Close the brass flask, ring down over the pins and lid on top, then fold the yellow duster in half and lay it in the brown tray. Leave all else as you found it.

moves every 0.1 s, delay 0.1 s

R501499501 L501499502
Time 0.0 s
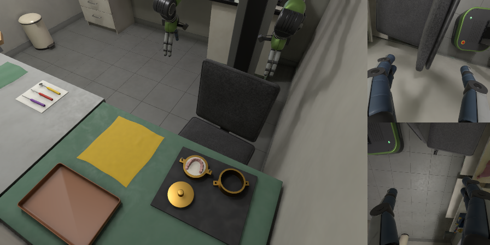C551 R481649499500600500469500405126t500425646i512574647m488574647e520564552 L594644453500600500531500595126t500575645i512426647m488426647e627558509

B501498500
B502493500
B504486500
R499499502 B507479500
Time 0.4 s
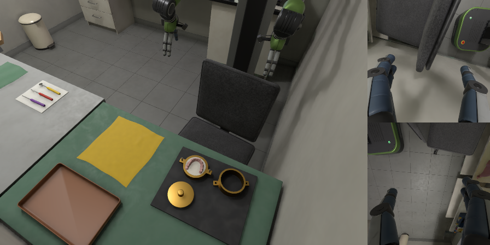C551 R480649499500600500469500405126t500425646i512574647m488574647e519564552 L593644453500600500531500595126t500575645i512426647m488426647e625558509

L498498502 B509473500
B511467500
B513461500
B515455500
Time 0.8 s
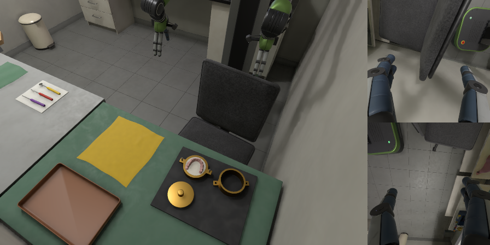C551 R466649499500600500469500405126t500425646i512574647m488574647e507564552 L579644453500600500531500595126t500575645i512426647m488426647e614558509

B517450500
B518446500
B519443500
B520439500
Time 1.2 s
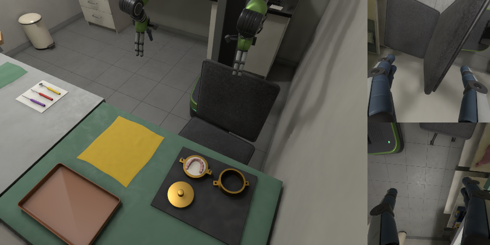C551 R443649499500600500469500405126t500425646i512574647m488574647e485564552 L556644453500600500531500595126t500575645i512426647m488426647e592558509

B521437500
B522436500
R501499501 B522435500
B522434500
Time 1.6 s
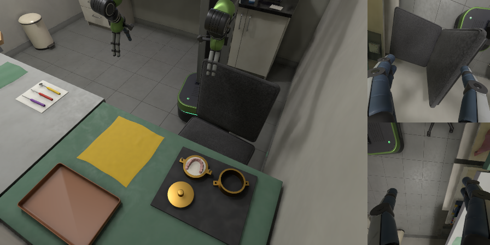C551 R414649499500600500469500405126t500425646i512574647m488574647e457564551 L527644453500600500531500595126t500575645i512426647m488426647e563558509

B521435500
B521437500
B520439501
B519442501
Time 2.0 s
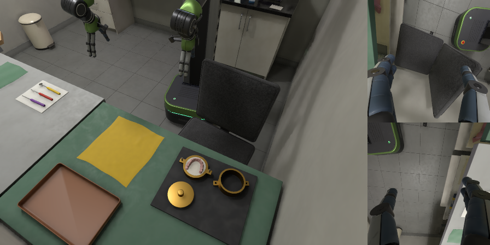C551 R385649499500600500469500405126t500425646i512574647m488574647e427564551 L497644453500600500531500595126t500575645i512426647m488426647e534558509

B518445500
B517449500
B515454500
B513460500
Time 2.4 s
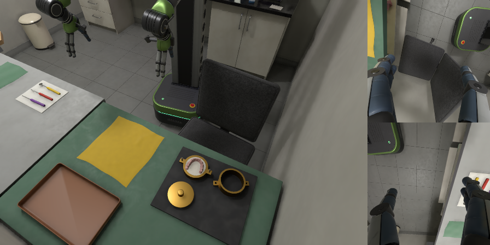C551 R360649498500600500469500405126t500425646i512574647m488574647e402564551 L473644453500600500531500595126t500575645i512426647m488426647e509558509

B512466500
B510471500
B507478500
B505485500
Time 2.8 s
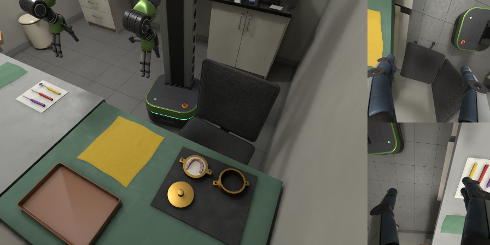C551 R345649498500600500469500405126t500425646i512574647m488574647e386565551 L458644453500600500531500595126t500575645i512426647m488426647e492558509

B503492500
hold
hold
hold
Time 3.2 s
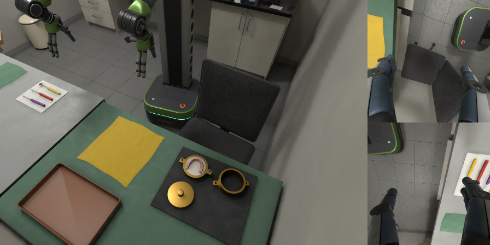C551 R342649498500600500469500405126t500425646i512574647m488574647e381565551 L455644453500600500531500595126t500575645i512426647m488426647e488558509

hold
hold
R517496485496488499500t500503500i500497500m500497500 L517495482494487497500t500497500i500504500m500504500
R534491469492476499500t500511500i500489500m500489500 L535491464488475495500t500495500i500505500m500505500
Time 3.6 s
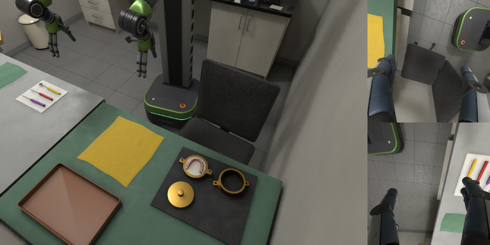C551 R343649498500600500469500405126t500425646i512574647m488573647e381564551 L456644453500600500531500595126t500575645i512426647m488426647e488558508

R551487458490466498500t500512500i500489500m500489500 L553486450484464493500t500495500i500505500m500505500
R560484455489462499500t500511499i500490499m500490499 L562484448483460493500t500495500i500504500m500504500
R565482458490461498500t500511499i500490499m500490499 L567482450484458493500t500498500i500501500m500501500
R566482463491460498500t500511500i500489500m500489500 L568481454485457493500t500493502i500506501m500506501
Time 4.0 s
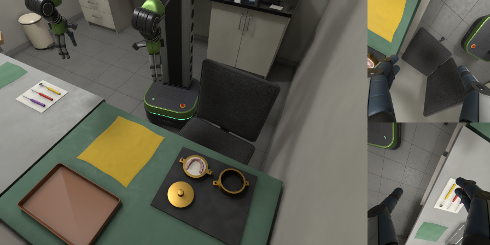C551 R357645485504599490504490401103t500439646i512560647m488560647e389567550 L471640437510598486495515599118t500568646i512433647m488433647e495559506

R566481468492460499500t500512500i500488500m500488500 L569479459486456494500t500498500i500502500m500502500
R567481473492460499500t500512500i500487500m500487500 L570478464486455494500t500493501i500505501m500505501
R568480479493460500500t500512500i500488500m500488500 L571477470487454495500t500501499i500499499m500499499
R569479483494460500500t500503500i500498500m500498500 L572477475488454496500
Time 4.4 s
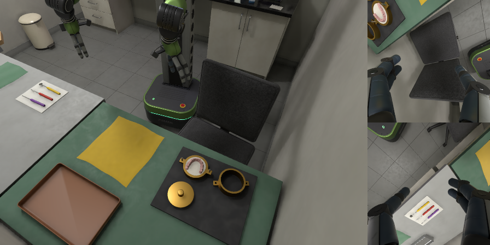C551 R378640474511598485545482413074t500454645i512545646m488545646e400571551 L493634423526594480451531582109t500563647i512437647m488437647e504560504

R570478488495459501500t500513499i500490500m500490500 L573477480489454497500
R570477493496459501500t500501500i500499500m500499500 L572477485490454499500
R568476498496460502500t500513498i500489499m500489499 L571477489490453500500
R566476502496460503500t500499500i500499500m500499500 L569477493490453501500
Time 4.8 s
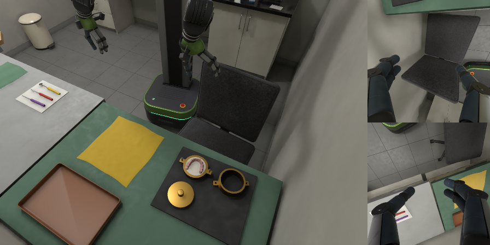C551 R400633469516598486579478442059t500462645i512538647m488538647e411574554 L516627416537592485420540544114t500565646i512435646m488435646e514561503

R564476507497461504500 L567477496491453502500
R562475511498461504500 L565476499491454503500
R560474514498461505500 L563476502492454505500
R557474518498461506500 L561476504492454506500
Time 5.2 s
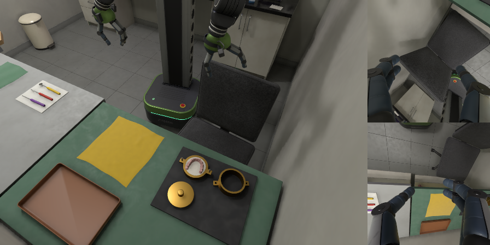C551 R421625471517598490596481481057t500463645i512537647m488537647e419577559 L538620414540592496408540495114t500565646i512435646m488435646e524562504

R555474521498462507500 L559476506491454507500
R552473524498462508500 L557475507491454509500
R549472526498463509500 L554475509491455510500
R545471528498464510500 L553474510491456511500
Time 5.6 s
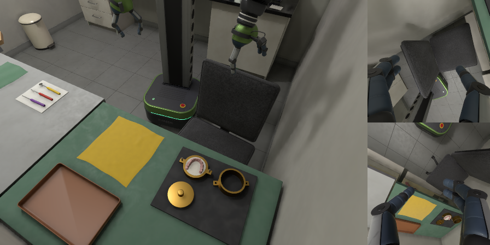C551 R439617477512599495597489523058t500462645i512537647m488537647e426580565 L556613415531595506421529447114t500566646i512435646m488435646e533562506

R542470531498465511500 L551474510490456512500
R539470532497465512500 L550473510489457514500
R536469534497465513500 L549472510489457515500
R531470533497468512500 L545472510489460515500
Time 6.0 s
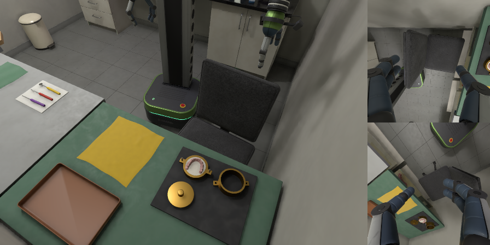C551 R452608486502600495581502559058t500462645i512537647m488537647e430582572 L573605418513599507452512413114t500566646i512435646m488435646e542563509

R521477525498477509500 L533478508492471511500
R511487515499487505500
hold
hold
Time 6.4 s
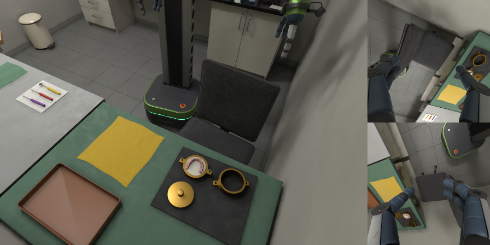C551 R459601493493599492564510576058t500462645i512537647m488537647e432583578 L583599420500600501480501402114t500566646i512435646m488435646e549563512

hold
hold
L500498502499500500500
hold
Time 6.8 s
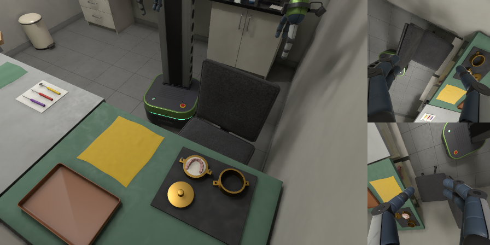C551 R459601493493599492563510577058t500462645i512537647m488537647e432584578 L583599419500600501481501402114t500566646i512435646m488435646e549563512

R500498503
R499498503
hold
R499499502
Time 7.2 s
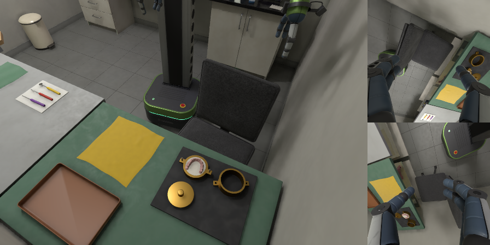C551 R459601493493599492563510577058t500462645i512537647m488537647e432584578 L583599420500600500481500402114t500566646i512435646m488435646e549564513

hold
hold
hold
B502499500
B507498501
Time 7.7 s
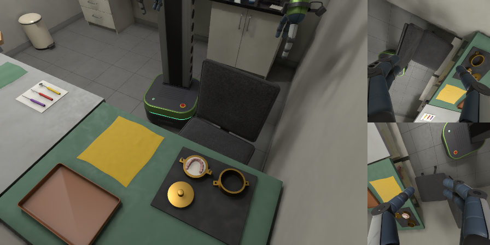C551 R459601493493599492563510577058t500462645i512537647m488537647e432584578 L583599420500600500481500402114t500566646i512435646m488435646e549564513

B513496503
B519494504
B524491504
B529490505
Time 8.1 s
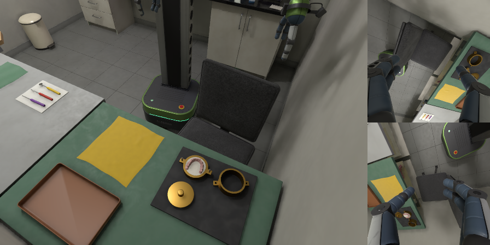C551 R457600488493599492563510577058t500462645i512537647m488537647e429584573 L581599416500600500481500402114t500566646i512435646m488435646e546564509

R498500501 B534488506
B539487507
B543485507
B547484508
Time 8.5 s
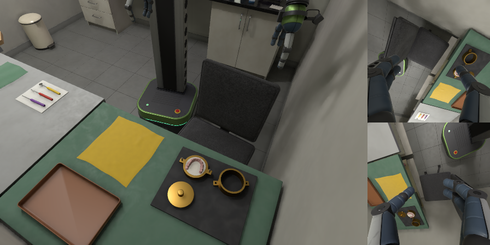C551 R449601475494599492561510579058t500462645i512537647m488537647e421584560 L574599404500600500483500401114t500566646i512435646m488435646e539564498

B550483509
B553482510
B555481510
B557481510
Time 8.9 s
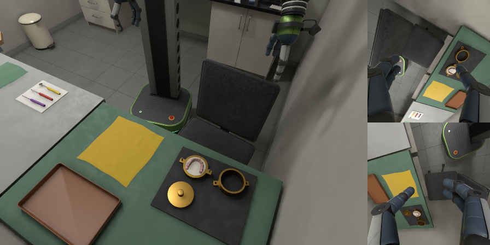C551 R438601455494599492559510580058t500462645i512537647m488537647e408584541 L566599388500600500486500401114t500566646i512435646m488435646e528564482

B558481510
B558480510
B558480510
B558481510
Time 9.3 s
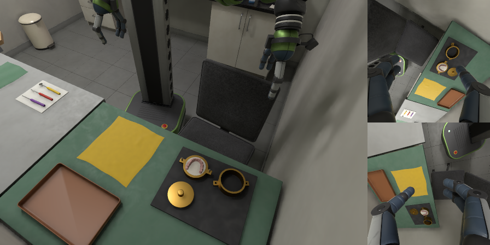C551 R427601433494599492556510582058t500462645i512537647m488537647e395584518 L557599370500600500489500401114t500566646i512435646m488435646e516564462

B556481510
B554481510
B552482509
B549484508
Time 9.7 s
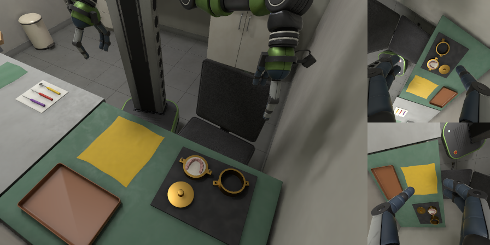C551 R417601411494599492554510584058t500462645i512537647m488537647e382584495 L549599352500600500492500400114t500566646i512435646m488435646e505564443

B545485508
B542486508
B537487507
B532489506
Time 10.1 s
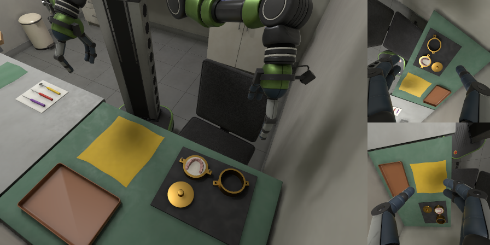C551 R410601394495599492552510585058t500462645i512537647m488537647e373584476 L543599337500600500494500400114t500566646i512435646m488435646e497564427

B527491505
B522492504
B516494502
B511496501
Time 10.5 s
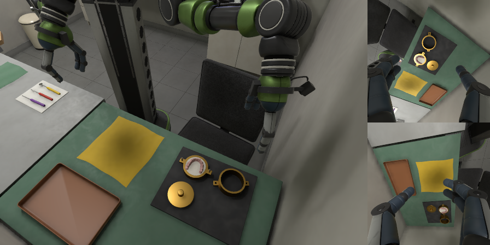C551 R406601383495599492551510586058t500462645i512537647m488537647e367584464 L539599329500600500496500400114t500566646i512435646m488435646e492564417

hold
hold
hold
hold
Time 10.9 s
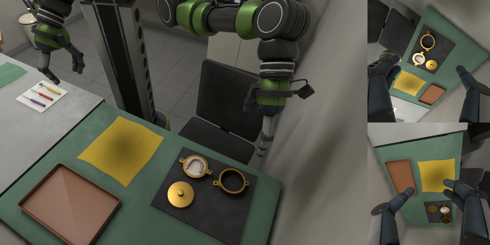C551 R405601382495599491551510586058t500462645i512537647m488537647e365584461 L538599328500600500496500400114t500566646i512435646m488435646e491564415

hold
hold
hold
hold
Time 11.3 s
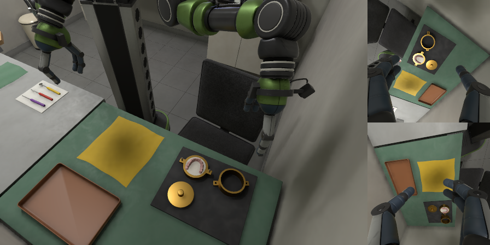C551 R405601382495599491551510586058t500462645i512537647m488537647e365584461 L538599328500600500496500400114t500566646i512435646m488435646e491564414

hold
hold
R499500502 L499499502
R499503501e501503499 L499502501e501502498
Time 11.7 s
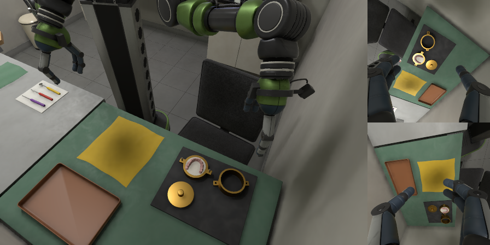C551 R405601382495599491551510586058t500462645i512537647m488537647e365584461 L538599328500600500496500400114t500566646i512435646m488435646e491564414

R498509501e501508498 L498508501e501508498
R499515501e501515498 L499514501e501514499
R499521501e501521499 L499521501e501521499
R499527501e501525499 L499526501e500525499
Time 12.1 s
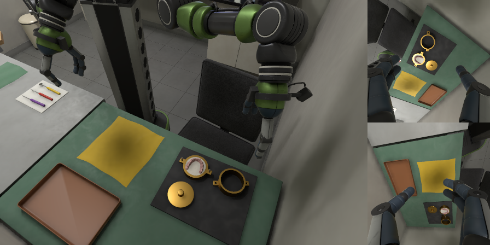C551 R405604382495599491551510586058t500462645i512537647m488537647e365586461 L538602328500600500496500400114t500566646i512435646m488435646e491566414

R499533501e499528500 L499532502e500528500
R499532501e500528500 L499531502e500528500
R499530502e500528500 L499529502e500527499
R499528502e501527499 L499527501e501527499
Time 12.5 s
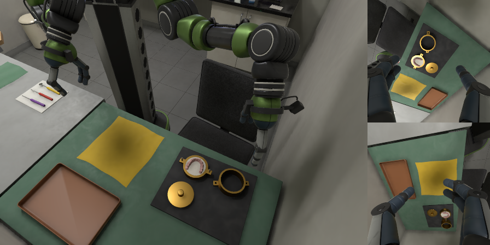C551 R405614382495599491551510586058t500462645i512537647m488537647e365594462 L538612328500600500496500400114t500566646i512435646m488435646e490574415

R499528502e501528499 L499527501e501527499
R499528501e501528499 L499528501e501527499
R499527501e501528498 L499526501e501527499
R499528501e501528499 L499527501e501527499
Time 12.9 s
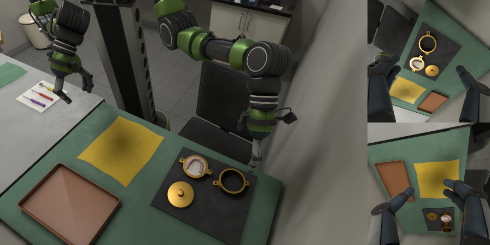C551 R405623382495599491551510586058t500462645i512537647m488537647e365603462 L538621328500600500496500400114t500566646i512435646m488435646e490583415

R499527501e501528498 L499526501e501527499
R499527501e501528499 L499527502e501528499
R499528501e501528499 L499527502e500528499
R499528501e501528499 L499528502e500528499
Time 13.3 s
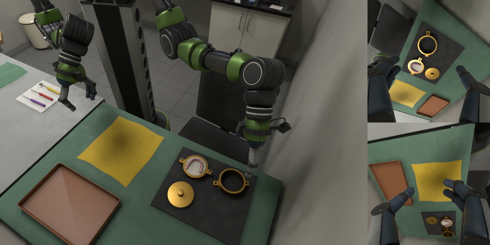C551 R405632382495599491551510586058t500462645i512537647m488537647e365612462 L538630328500600500496500400114t500566646i512435646m488435646e491592415

R499529501e501528499 L499528501e501527499
R499528502e501528499 L499527501e501527499
R499527502e501528499 L499526501e501527499
R499527502e501528499 L499526501e501527499
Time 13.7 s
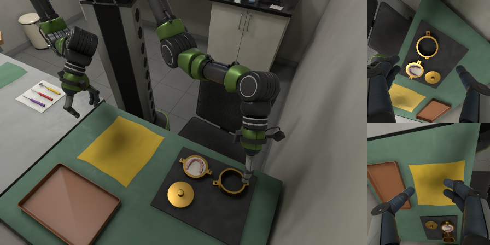C551 R405641382495599491551510586058t500462645i512537647m488537647e365621462 L538639328500600500496500400114t500566646i512435646m488435646e490601415

R499527501e501528499 L499526501e501527499
R499527501e501528498 L499526501e501527499
R500527501e501528498 L499526501e501527499
R500524501e502528498 L499524501e501527499
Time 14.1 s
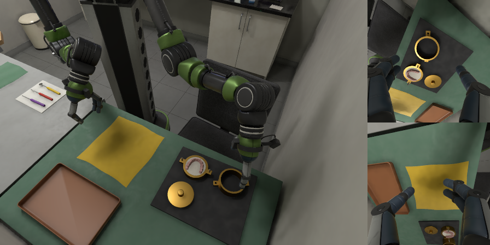C551 R405650382495599491551510586058t500462645i512537647m488537647e365630462 L538648328500600500496500400114t500566646i512435646m488435646e491610415

R500520501e503526497 L499520502e501525498
R499514501e502519497 L499513502e501519498
hold
L499502501
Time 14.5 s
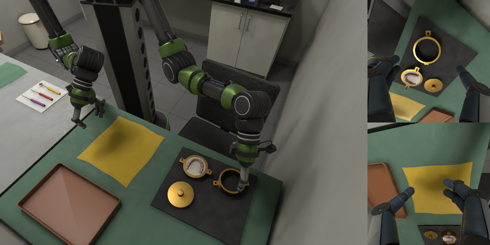C551 R405656382495599491551510586058t500462645i512537647m488537647e365638461 L538654328500600500496500400114t500566646i512435646m488435646e491619414

hold
hold
L499517502
L500534503
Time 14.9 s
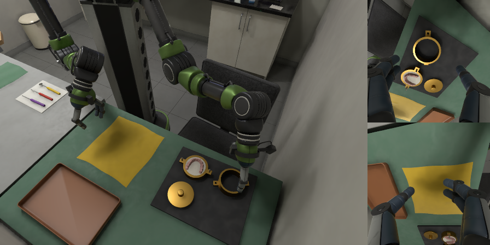C551 R405656382495599491551510586058t500462645i512537647m488537647e365640461 L538655328500600500496500400114t500566646i512435646m488435646e491620414

L500548505
L500551505
L499548505
L499543504
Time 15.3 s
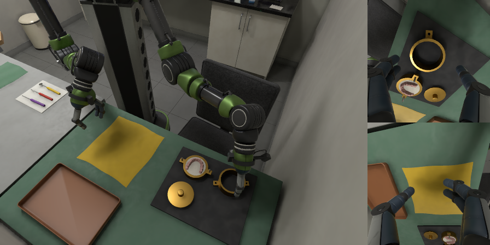C551 R405657382495599491551510586058t500462645i512537647m488537647e365640461 L538669328500600500496500400114t500566646i512435646m488435646e490622416

L499536502
L499530502
L499520501
hold
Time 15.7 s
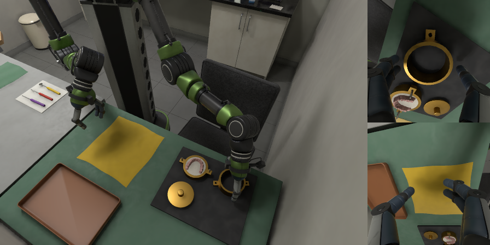C551 R405657382495599491551510586058t500462645i512537647m488537647e365640461 L538681329500600500496500400114t500566646i512435646m488435646e489622417

hold
Lt500496500i500505500m500505500
Lt500489500i500513500m500513500
Lt500489500i500513500m500513500
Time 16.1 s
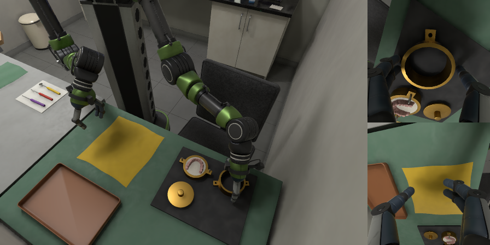C551 R405657382495599491551510586058t500462645i512537647m488537647e365640461 L538683329500600500496500400108t500563646i512438646m488438646e489623417

Lt500489499i500510500m500510500
Lt500494501i500505501m500505501
Lt500484501i500514501m500513501
Lt500472499i500523500m500522500
Lt500470497i500524499m500524499
Lt500469496i500526498m500526498
Lt500470496m500525498
Lt500472497i500525498m500524498
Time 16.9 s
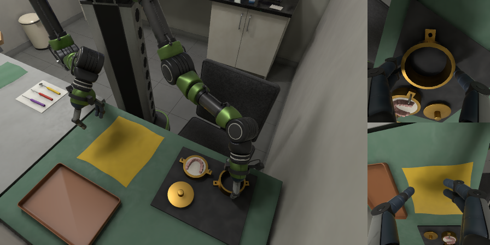C551 R405657382495599491551510586058t500462645i512537647m488537647e365640461 L538683329500600500496500400087t500552646i512448647m488448647e489623417

Lt500474498i500523499m500522499
Lt500476498i500521499m500520499
Lt500478499i500520500m500519500
Lt500479499i500519499m500518499
L499498502t500480500i500518500m500517500
L499497502i500517500m500516500
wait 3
L499482502
L498467502
